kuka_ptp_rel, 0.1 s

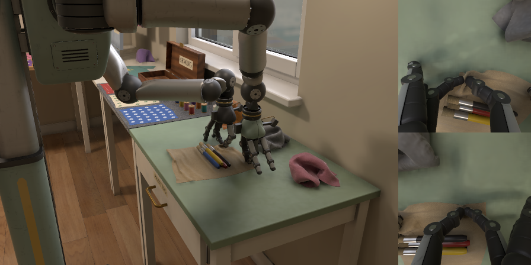R joints 89 11 -128 78 -50 7 -110, 553 -86 780, 0 3 -100, 0 -100 -3, 0, tips 0 -8 147, 23 103 129, 0 5 149, -23 98 133. L joints 24 -3 -36 77 59 -105 80, 538 64 777, 0 -2 -100, 23 -97 2, 0, tips 0 10 143, 23 -84 143, 0 -7 144, -23 -77 145. Torso joints 772. Base. Camera -33 -996 1327, 38 84 -39, 91 -41 -1

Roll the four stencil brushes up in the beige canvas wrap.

R: PTP_REL {A1 0.09, A2 0.05, A3 0.04, A4 0.15, A5 -0.06, A6 -0.02, A7 0.05}
R: SET_thumb({thumb_x 0.0, thumb_y 2.4, thumb_z -0.6})
R: SET_index({index_x 0.0, index_y -1.4, index_z 1.2})
R: SET_middle({middle_x 0.0, middle_y -3.7, middle_z -1.4})
